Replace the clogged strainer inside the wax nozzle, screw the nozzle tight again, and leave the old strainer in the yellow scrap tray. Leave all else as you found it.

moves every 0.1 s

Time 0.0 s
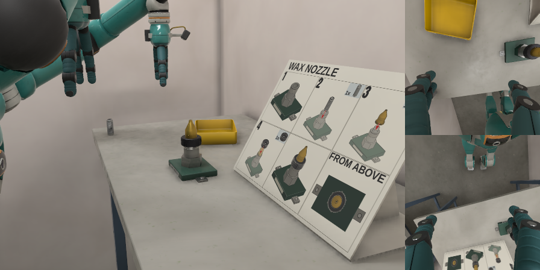C516 R450522416501600500486500599126t500425646i512574647m488574647e458500351 L475534524500600500514499401126t500575645i512426647m488426647e414510552

hold
B505500496
B516498487
B526497479
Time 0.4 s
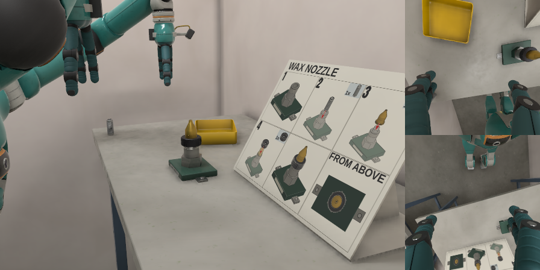C516 R453521414501600500489501599126t500425646i512574647m488574647e460500350 L481534521501600499512499401126t500575645i512426647m488426647e419510551

B526498480
B514499489
hold
hold
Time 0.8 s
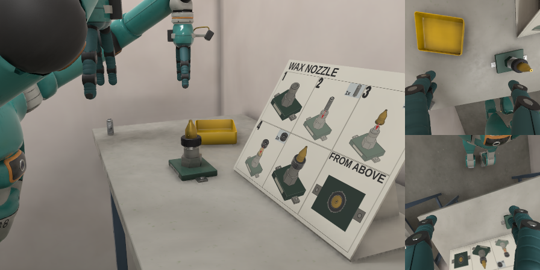C516 R459521411500600500492500600126t500425646i512574647m488574647e464500346 L490534518500600500509500400126t500575645i512426647m488426647e432510549

hold
hold
hold
hold
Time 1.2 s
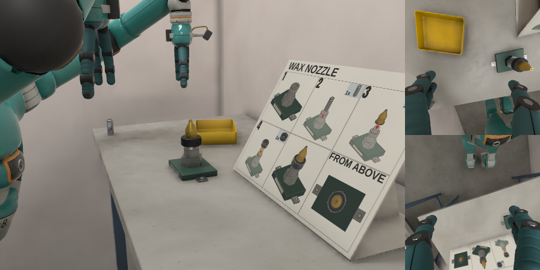C516 R460522412500600500492500600126t500425646i512574647m488574647e464500346 L490534518500600500509500400126t500575645i512426647m488426647e431510549

hold
hold
hold
L501501495500513500500t500492500i500508500m500508500e500495498
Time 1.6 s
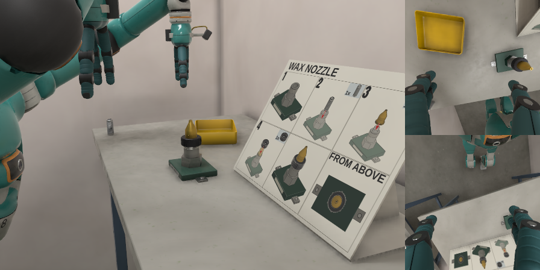C516 R459522412501600500492500600126t500425646i512574647m488574647e464500346 L490534518500600499506499400126t500575645i512426647m488426647e431510549

L501501490500528500500t500488500i500512500m500512500e499490496
L501501486500540500500t500489500i500511500m500511500e499488495
L502502483500548500500t500491500i500511500m500511500e503492494
L503503482500552500500t500493500i500504500m500504500e507496493
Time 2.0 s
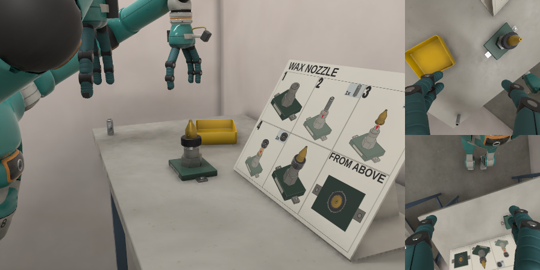C516 R459521412501600500492500600126t500425646i512574647m488574647e464500346 L491535511500600500445500417103t500561646i512441647m488441647e431506547

L503503482500553501500i500504500m500504500e509501493
L503502482500553501500t500502500i500502500m500502500e508497492
L503503482499553500500t500491502i500512501m500512501e507496492
L502502482499553500500t500499500i500502500m500502500e508500493
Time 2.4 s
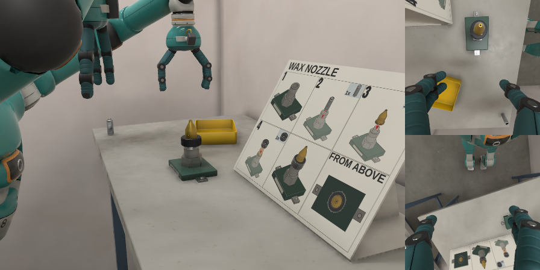C516 R459522411501600500492501600126t500425646i512574647m488574647e464500346 L492536503500600500401500483092t500556647i512447647m488447647e435505543

L502503482500553500500t500489500i500508500m500508500e511503492
L503503482500553500500t500502498i500496499m500496499e508497491
L503503481500553501500t500503499e507495490
L502501481500553500500e509498490
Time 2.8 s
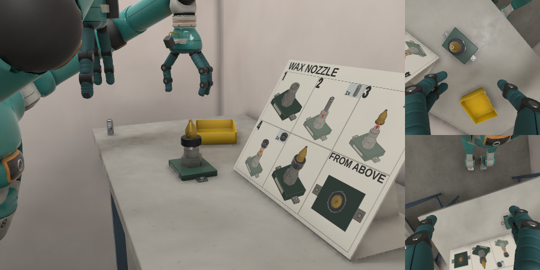C516 R459521411501600500492501600126t500425646i512574647m488574647e464500346 L493537495499600500420499560093t500556646i512446647m488446647e439504539

L503502482499553500500e510502491
L503504482499553500500e508499491
L503504482500553500500e507497490
L502503482500553500500
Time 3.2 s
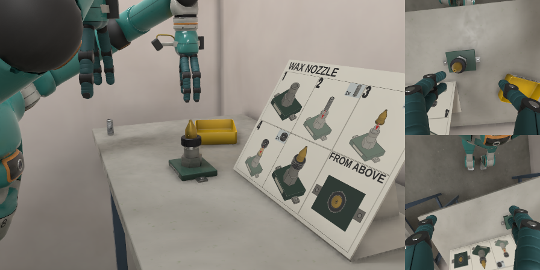C516 R459522412501600500492501600126t500425646i512574647m488574647e464500346 L494539487500600500489500599095t500557646i512445647m488445647e442504535

L502503482500552500500
L503504482500553500500e510502489
L503505482500553501500e507498489
L502505483499549501500e507499490
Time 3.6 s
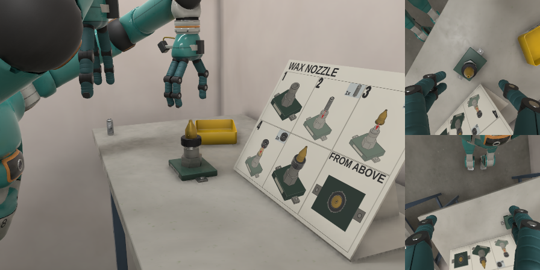C516 R459521411501600500492501600126t500425646i512574647m488574647e464500346 L496541479500600500563500577095t500557646i512445647m488445647e447505530

L502507485499543500500e507503492
L501510490500530500500
L500512495500516500500
L501508498500507500500
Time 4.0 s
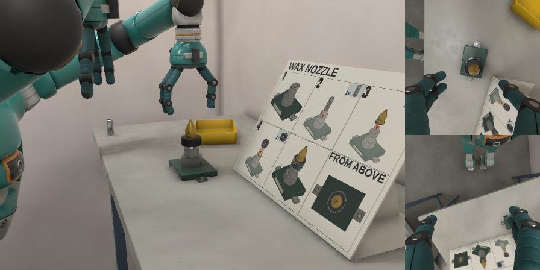C516 R459522411501600500492500600126t500425646i512574647m488574647e464500346 L496545475500600500588500547095t500557646i512445647m488445647e449507528

hold
hold
hold
L500505501499510500500t500489500i500509500m500509500
L500511502499522500500t500486500i500512500m500512500
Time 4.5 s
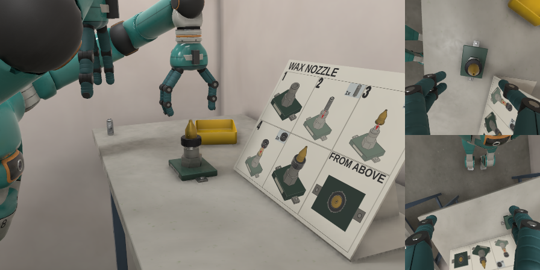C516 R459521411501600500492500600126t500425646i512574647m488574647e464500346 L496546475500600500591500541092t500555646i512446647m488446647e449508529

L501517503500532500500i500512500m500512500
L501521503500540500500i500512500m500512500e501512506
L501525502500543500500i500512500m500512500e500513507
L501526501500542500500t500497500i500512500m500512500e501515506
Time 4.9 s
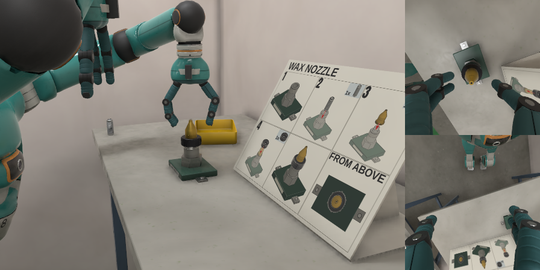C516 R459522412501600500492500600126t500425646i512574647m488574647e464500346 L497555476500600500599500486065t500543646i512461647m488461647e450514531

L500523501500536500500t500495500i500512500m500512500e501513505
L500518500499528500500t500489500i500512500m500512500
L500514500500519500500t500488500i500505500m500505500
L500510500500512500500t500488500i500501500m500499500
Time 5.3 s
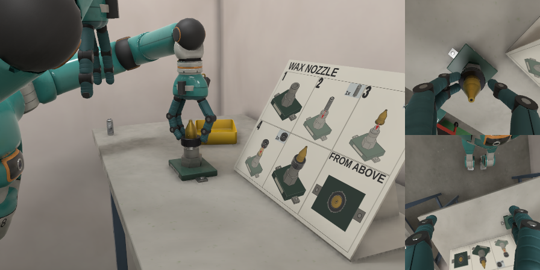C516 R459521412501600500491500600126t500425646i512574647m488574647e464500346 L497563477500600500583500445046t500534646i512471647m488471647e450519533

L501505499500506499500t500498499i500503499m500503499
L501502499500502500500t500492497i500510497m500511497
Lt500483494i500520495m500520495
Lt500475491i500524493m500524493
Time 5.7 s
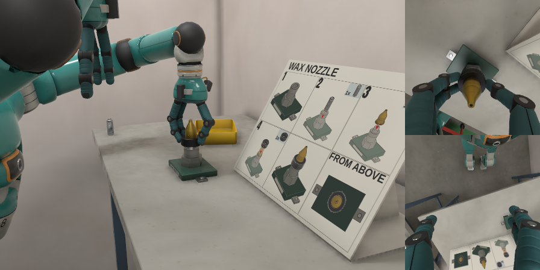C516 R459521412501600500492501600126t500425646i512574647m488574647e464500346 L497565477500600500580501440040t500530645i512472646m488472646e451519533

hold
Lt500474491i500524493m500524493
L502500499499497499500t500475491
L502500499499493499500
L501500499500487500500
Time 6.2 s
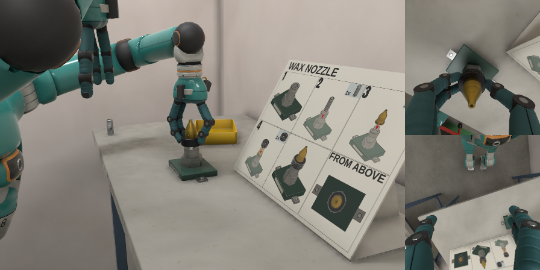C516 R459521412501600500492500600126t500425646i512574647m488574647e464500346 L497565477500600500582500443039t500529645i512473646m488473646e450519533

L502500499500480500500
L502500499500470499500e499494499
L502500499500460499500
L502500500500451499500
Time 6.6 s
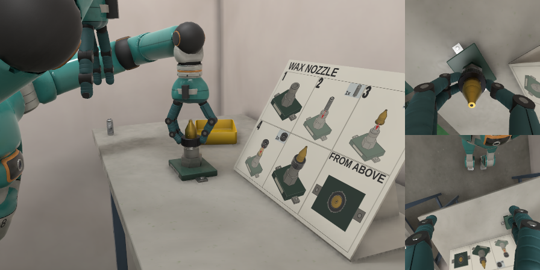C516 R459521412501600500492501600126t500425646i512574647m488574647e464500346 L497565477500600500598500481039t500529645i512473646m488473646e450518533

L502500500500445499500
L502500500500442499500e498494500
L502500500500442499500
L501500500500442499500e498494500
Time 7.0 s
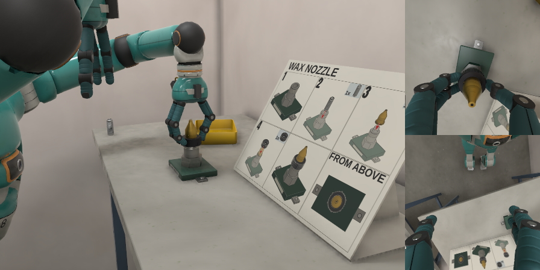C516 R459521412501600500492500600126t500425646i512574647m488574647e464500346 L496565477500600500580500560039t500529645i512473646m488473646e450516533

L501500500500442499500
L501500500500442499500e498492499
L501500500500442500500
L501500500500442500500
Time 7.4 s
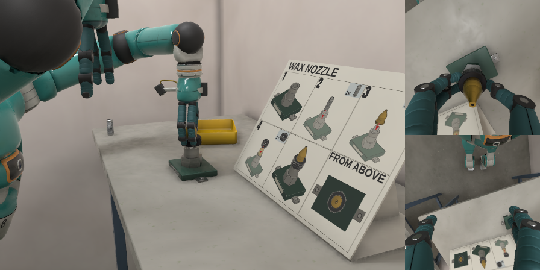C516 R459521411501600500492500600126t500425646i512574647m488574647e464500346 L496565476500600499505501600039t500530645i512474646m488473646e449514533

L501500501501443500500e498493499
L501500501501443500500
L500500501501443500500
L500500500501443500500e498492498
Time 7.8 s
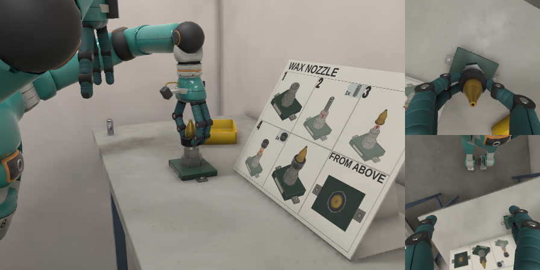C516 R459521411501600500492500600126t500425646i512574647m488574647e464500346 L496564476500600500427500569039t500530645i512474646m488474646e448511533

L500500500501443500500
L500500500500443500500
L500500500500444500500e498492498
L500500500500444500500
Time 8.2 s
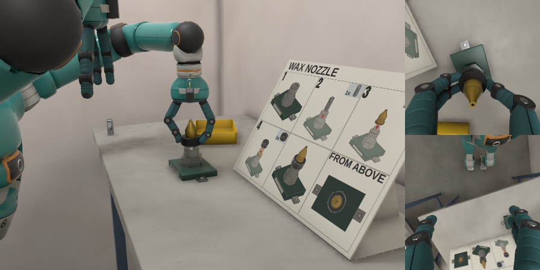C516 R459521412501600500492500600126t500425646i512574647m488574647e464500346 L497564476501600500401501490039t500530645i512474646m488474646e447508532

L500500500500444500500
L500500499500443501500e498492497
L500500499500443501500
L500500499500444500500
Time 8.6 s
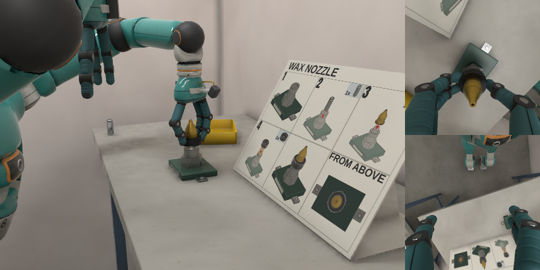C516 R459522412501600500492501600126t500425646i512574647m488574647e464500346 L497564476500600500443500418039t500530645i512474646m488474646e446505531

L501500499500444500500e499494497
L501500499500444500500
L501500499500447500500e498492497
L501500499500467500500
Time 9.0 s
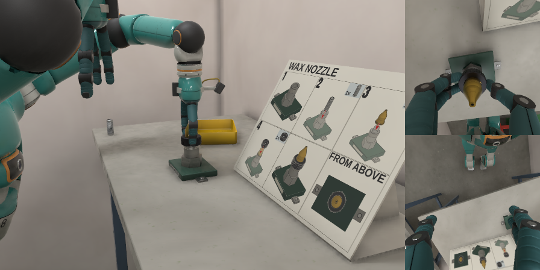C516 R459521412501600500492500600126t500425646i512574647m488574647e464500346 L496564476500600500523500403039t500530645i512474646m488474646e445502530

hold
hold
hold
L501499499499502499500t500487497i500512497m500512497
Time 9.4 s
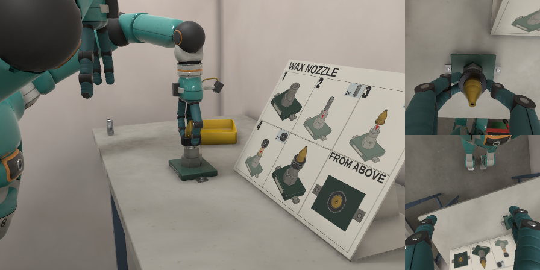C516 R459522412501600500492501600126t500425646i512574647m488574647e464500346 L496564476500600500532500405039t500530645i512474646m488473646e445501530

L501499499499506499500t500501500i500501500m500501500
L501499499500515500500t500502500i500499500m500499500
L500499499500525500500t500502500i500498500m500498500
L500499499499539500500t500503500i500497500m500497500
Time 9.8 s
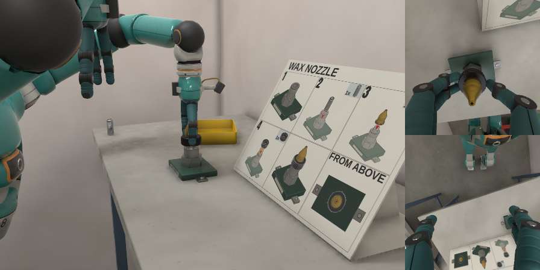C516 R459522411501600500492500600126t500425646i512574647m488574647e464500346 L496564476500600500504500400045t500533645i512470647m488471647e446502530

L500500500499551500500t500502500e501505502
L500501500500555500500t500501500
L500500500500556500500t500499500i500497500m500497500
L500500501500556500500i500498500m500498500e502506502
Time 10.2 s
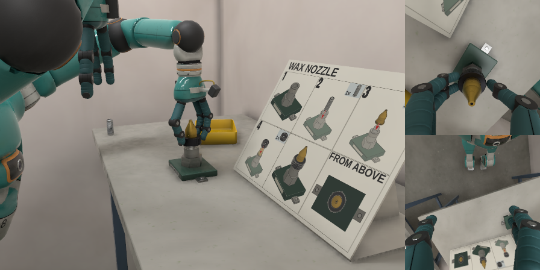C516 R459521411501600500492500600126t500425646i512574647m488574647e464500346 L497564476500600500428500430048t500534645i512468647m488468647e446505531

L500500501500555500500
L499500500500555500500
L500500500500555501500t500500501e501506502
L500500501500556501500
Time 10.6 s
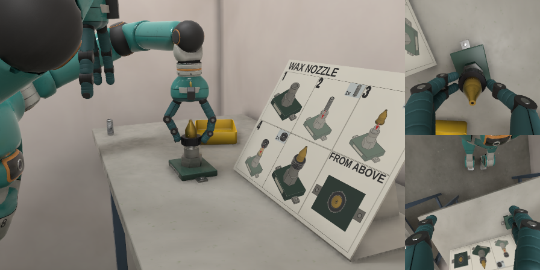C516 R459522412501600500492500600126t500425646i512574647m488574647e464500346 L496564477500600500400500507049t500533645i512468647m488468647e447508532

L500500500500556500500
L500500500500555500500t500501500e501504501
L500500501500555500500
L501500500500556500500
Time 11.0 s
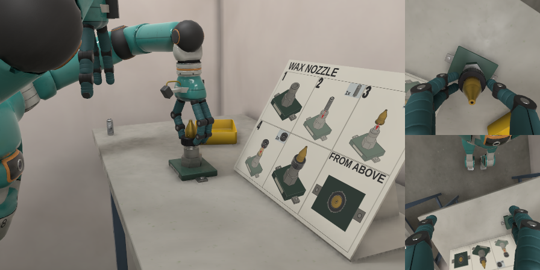C516 R459521411501600500492500600126t500425646i512574647m488574647e464500346 L496564477500600500439500580049t500534646i512468647m488468647e448511533

L501501500500556500500
L501500500500555501500e501503500
L500500500500555501500
L500500500500556500500
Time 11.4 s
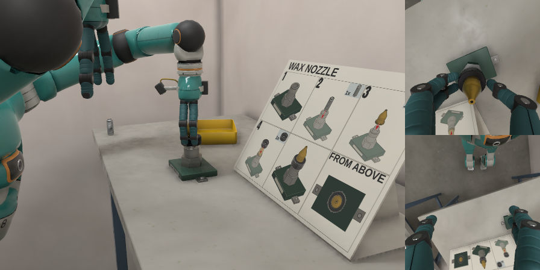C516 R459522411501600500492500600126t500425646i512574647m488574647e464500346 L497564477500600500520500598050t500534646i512468647m488468647e449513533

L500501500500556500500
L500500500500555500500e501505501
L501500499500555500500
L501500499500556500500e501503500
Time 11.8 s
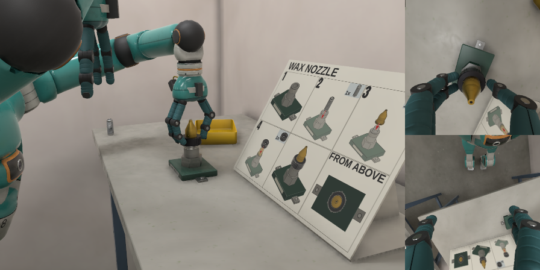C516 R459521412501600500492500600126t500425646i512574647m488574647e464500346 L497564477500600500587500550050t500534646i512468647m488468647e449516533

L500500500500552500500
L500499500500532500500
hold
hold
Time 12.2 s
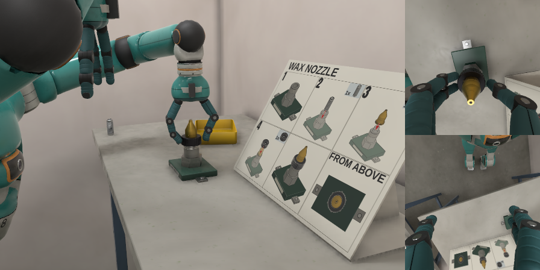C516 R459522411501600500492500600126t500425646i512574647m488574647e464500346 L497564477500600500599500513050t500534646i512468647m488468647e450517533

L500500500500500500500
hold
Lt500495500i500505500m500505500
L500500500500498500500
L500500500500494500500t500495500i500505500m500505500
L500500500500486500500i500501500m500501500
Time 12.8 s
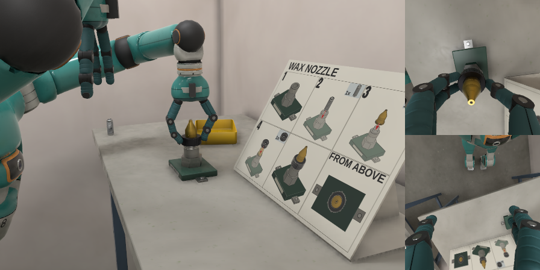C516 R459521412501600500492500600126t500425646i512574647m488574647e464500346 L497564477500600500598500520043t500531646i512470647m488470647e450517533

L500500500500475500500t500489497i500508498m500509498
L500500500500461500500t500479493i500516495m500517495e498494500
L500500500500450500500t500473490i500522493m500522493
L500500500500445500500t500475491i500520494m500520494
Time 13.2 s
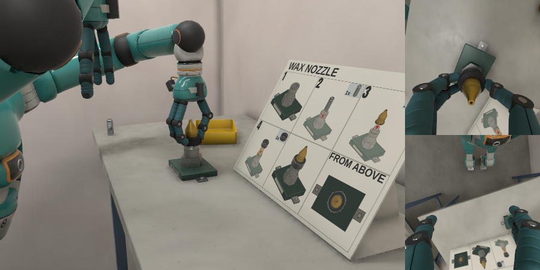C516 R459522412501600500492500600126t500425646i512574647m488574647e464500346 L497564477500600500567500574040t500529645i512472646m488472646e449516533

L500499500500444500500i500520494m500520494e498494500
L500499500500444500500
L500499500500444500500t500476492m500519495
L500499500500444500500t500477492i500519495e498493499
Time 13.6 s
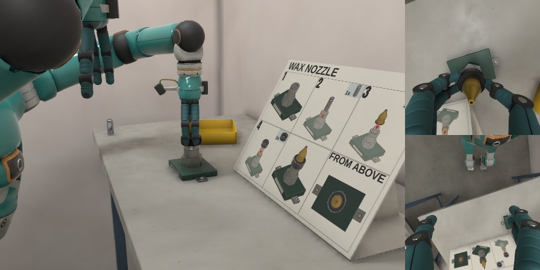C516 R459522412501600500492500600126t500425646i512574647m488574647e464500346 L496564477500600500488500599040t500529645i512472646m488472646e449514533

L500500500501443500500
L500499500501443499500
L500499500500444499500e497491499
L500500500500444500500
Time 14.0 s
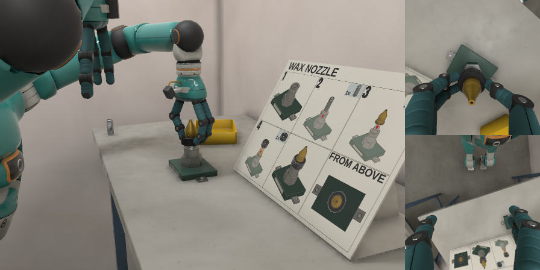C516 R459522412501600500492500600126t500425646i512574647m488574647e464500346 L496564477500600500417500556040t500529645i512472646m488472646e448510533

L500500500500444500500
L501499500500444500500e498493498
L501500500500443500500
L501500500500443500500
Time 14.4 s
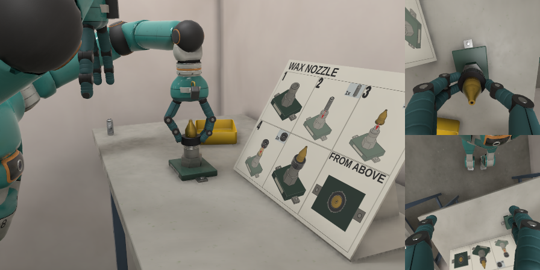C516 R459521411501600500492500600126t500425646i512574647m488574647e464500346 L496564476500600500404500473040t500529645i512472646m488472646e447508532

L501499500500444500500e498492498
L501499500501444500500t500477492i500517495m500517495
L501500500501444500500
L501500500500444499500e497492498
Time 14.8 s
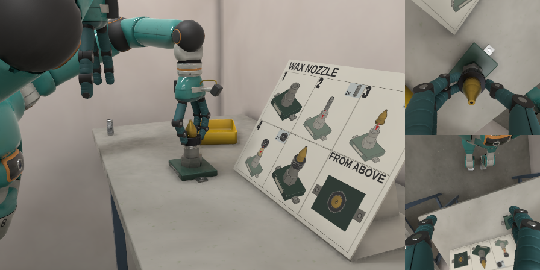C516 R459522411501600500492500600126t500425646i512574647m488574647e464500346 L496564476500600500457500410040t500529645i512472646m488472646e446505531

L501500500500444499500
L501499501500444500500
L501500501500447500500e498493497
L501500501501467500500
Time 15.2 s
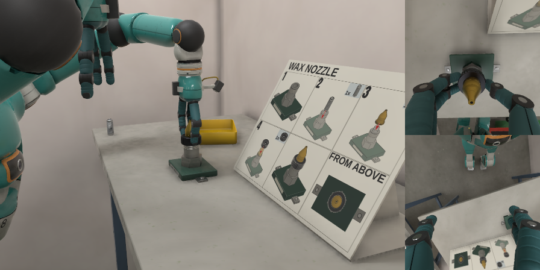C516 R459522411501600500492500600126t500425646i512574647m488574647e464500346 L497564476500600500533500406040t500529645i512472646m488472646e445501530

hold
L500500501500498500500
L500500501500500500500
Lt500483495i500513497m500513497
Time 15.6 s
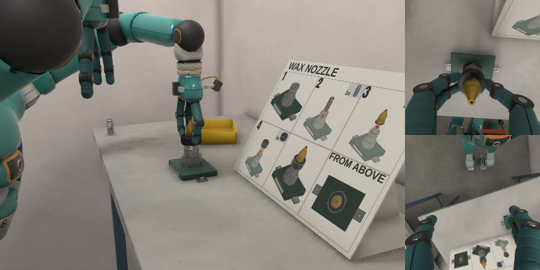C516 R459521411501600500492500600126t500425646i512574647m488574647e464500346 L497564476500600500538500407040t500529645i512472646m488472646e445501530

L500500501500503500500t500494499i500505499m500505499
L500500501500506500500t500501500i500499500m500499500
L500500500500515500500t500502500i500498500m500498500
L500500500500526500500t500502500i500497500m500496500
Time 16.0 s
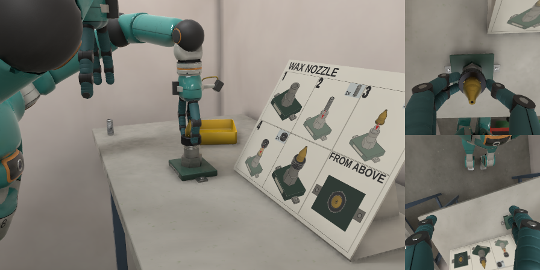C516 R459522412501600500492500600126t500425646i512574647m488574647e464500346 L497563476500600500522499402044t500532645i512470647m488470647e445502530

L500500500500539500500t500502500i500497500e502504501
L500500500500550500500
L499500500500555500500
L499501500500556500500m500499500e502507502
